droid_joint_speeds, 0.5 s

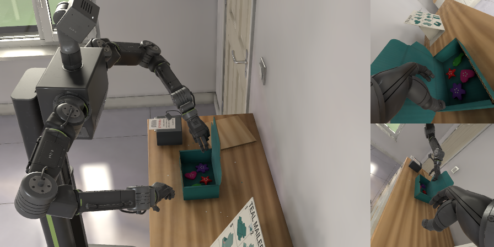R joints 62 95 -89 125 129 -34 -77, 357 -271 203, 15 20 -97, 29 93 23, 36, tips 13 15 104, 17 64 105, 4 63 105, -11 64 102, -23 66 92. L joints 48 55 -76 116 44 -42 6, 466 128 121, 21 6 -98, -52 85 -6, 56, tips 13 -5 105, 20 -74 105, 5 -74 105, -8 -34 56, -18 -33 50. Torso joints 893. Base. Camera 548 -1411 1397, -7 79 -60, 100 8 -2

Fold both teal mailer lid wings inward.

[0.02, -0.76, 0.16, -0.44, 0.04, -0.26, -0.26, 0.55, 0.000, 0.000, 0.000, 0.000, 0.000, 0.000, 0.000, 0.000, 0.000, 0.000, 0.000, 0.000, 0.000, 0.000, 0.000, 0.19, 0.36, -0.13, -0.06, 1.60, 0.39, -1.81, 0.30, 0.000, 0.000, 0.000, 0.000, 0.000, 0.000, 0.000, 0.000, 0.000, 0.000, 0.000, 0.000, 0.000, 0.000, 0.000, 0.000, 0.000, 0.000, 0.000]
